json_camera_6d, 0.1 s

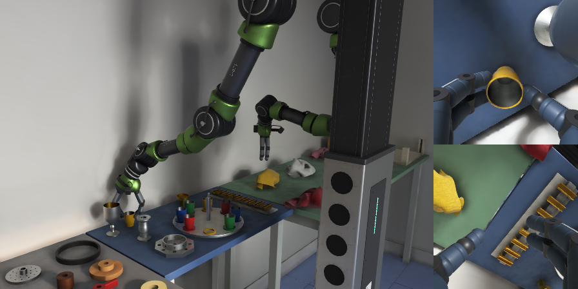R 205 46 1720, -1 98 21, -2 21 -98, 47, tips 0 -33 146, 12 31 147, -12 31 147. L -325 257 1450, -2 98 21, -99 1 -12, 31, tips 0 25 145, 12 -23 147, -12 -24 146. Base. Camera 1410, 1 -98 -21
{"right": {"position": [0.205, 0.046, 1.720], "rotation": [1.000, 0.014, -0.013, -0.016, 0.213, -0.977], "gripper": 0.047, "thumb": [0.000, -0.033, 0.146], "index": [0.012, 0.031, 0.147], "middle": [-0.012, 0.031, 0.147]}, "left": {"position": [-0.325, 0.257, 1.450], "rotation": [0.124, 0.212, -0.969, -0.992, 0.011, -0.124], "gripper": 0.031, "thumb": [0.000, 0.025, 0.145], "index": [0.012, -0.023, 0.147], "middle": [-0.012, -0.024, 0.146]}, "base": [0.000, 0.000, 0.000]}

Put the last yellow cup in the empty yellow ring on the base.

{"right": {"position": [0.205, 0.046, 1.720], "rotation": [1.000, 0.014, -0.013, -0.016, 0.213, -0.977], "gripper": 0.047, "thumb": [0.000, -0.033, 0.146], "index": [0.012, 0.032, 0.147], "middle": [-0.012, 0.031, 0.147]}, "left": {"position": [-0.325, 0.242, 1.448], "rotation": [0.124, 0.212, -0.969, -0.992, 0.011, -0.124], "gripper": 0.016, "thumb": [0.000, 0.016, 0.143], "index": [0.012, -0.016, 0.145], "middle": [-0.012, -0.017, 0.145]}, "base": [0.000, 0.000, 0.000]}
